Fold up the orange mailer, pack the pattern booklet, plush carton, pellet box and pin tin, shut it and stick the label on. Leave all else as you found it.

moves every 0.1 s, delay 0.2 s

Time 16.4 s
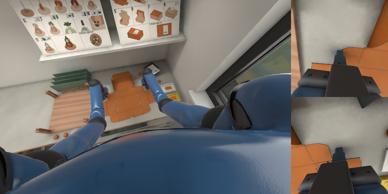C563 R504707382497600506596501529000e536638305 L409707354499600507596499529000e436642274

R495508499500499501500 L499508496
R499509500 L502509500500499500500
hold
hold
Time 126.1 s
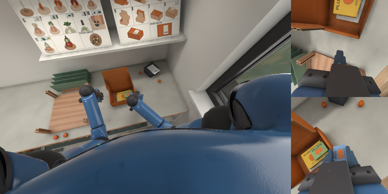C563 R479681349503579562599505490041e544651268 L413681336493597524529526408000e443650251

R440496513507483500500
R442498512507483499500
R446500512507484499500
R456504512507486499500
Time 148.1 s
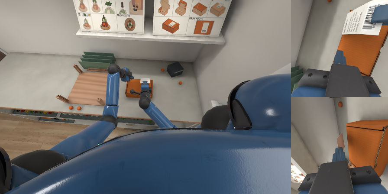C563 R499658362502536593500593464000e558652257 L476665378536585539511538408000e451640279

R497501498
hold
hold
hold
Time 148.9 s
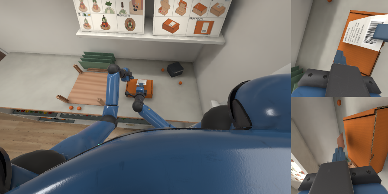C563 R495662361504534594499594466000e557652259 L480665378536585539511538408000e452640279

R501521495 L544509498
R500518493 L537516498
R500515493 L524520498
R499509496 L511520499
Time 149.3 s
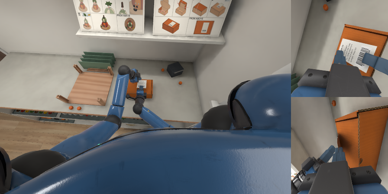C563 R495671359504534594498594466000e558652258 L496671378536585539511538408000e458640279

R499503499500500500513 L502516500
L499509500
hold
hold
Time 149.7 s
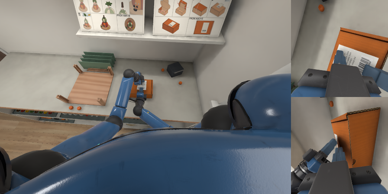C563 R495673359504534594498594466000e559652258 L498675378536584540511538408000e459640278

R500500500
L499505499
R500500499
R499499490
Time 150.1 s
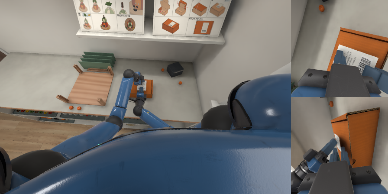C563 R495673358504534594498594466013e559652258 L498675378536584540511539408000e459641278

R500498479499500500500
R505496473497500500500
R510494473495500500500
R508496483496500500500
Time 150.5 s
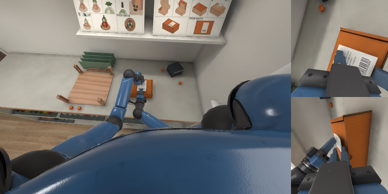C563 R496671349504537593498593463013e563651256 L498675378536584540511539408000e459641278

R503499495
hold
hold
hold
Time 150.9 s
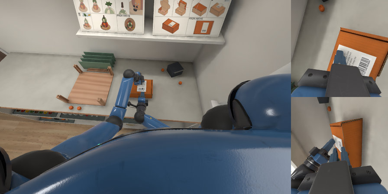C563 R498671346504539592498592461013e566651255 L498675378536584540511539408000e459641278

R515499499500500500532 L499499498
R531498497 L499494495
R536497496501500500500 L499494482
R536496495 L499497471
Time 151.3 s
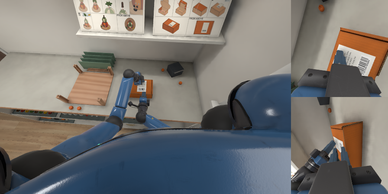C563 R506670344504539592498592461013e572650250 L498674376536585539511538408000e459641277

R535496494 L499506477
R534497495 L499510490
R535498497501500500500 L500503497
R533498497 L500494496
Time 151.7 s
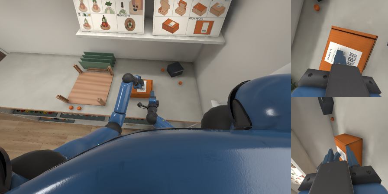C563 R522669343503538592498592462045e581645240 L498676368536584540511538408000e458645270

R520499498 L499492483
R506499499 L498494471
R500499499 L499506477
R499499499 L500512491
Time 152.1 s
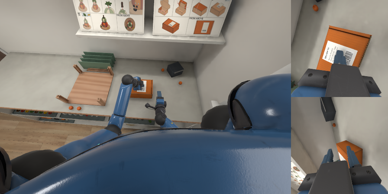C563 R529668342503538592498593462045e583642231 L497673360536585539511538408000e457647264

L500502499
L497486501500500500540
L486473501500499500540
L472467499500499500540
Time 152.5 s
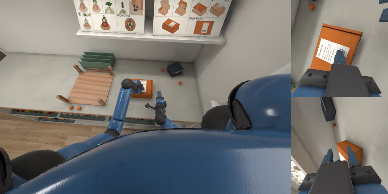C563 R529668342503538592498593462045e584642231 L496672358536585539511538408000e456648261

L459469498500500500540
L452474498499501500540
L452482498499500500532
L457489499
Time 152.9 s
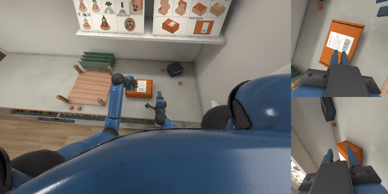C563 R529668342503538593498593462045e584642232 L478659358536585539512538408035e452647265

L474495499
hold
L499500500
hold
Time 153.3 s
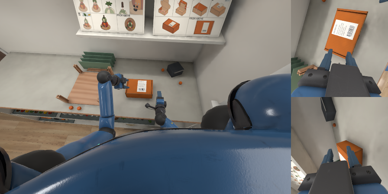C563 R529668342503538592498593462045e584642231 L468657357536585539512538408045e449647265

hold
L500500500
hold
hold
hold
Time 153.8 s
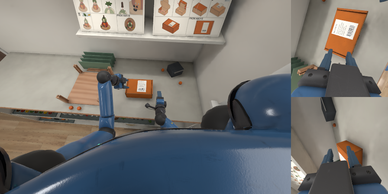C563 R529668342503538593498593462045e584642231 L468657357536585539512537408045e449647265

hold
hold
hold
hold
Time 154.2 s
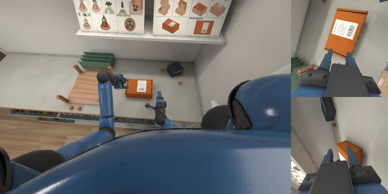C563 R529668342503538593498593462045e584642231 L468657357536585539512538408045e449647265

hold
hold
hold
hold
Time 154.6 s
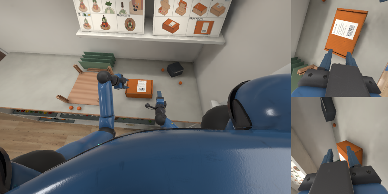C563 R529668342503538593498593462045e584642231 L468657357536585539512538408045e449647265

done
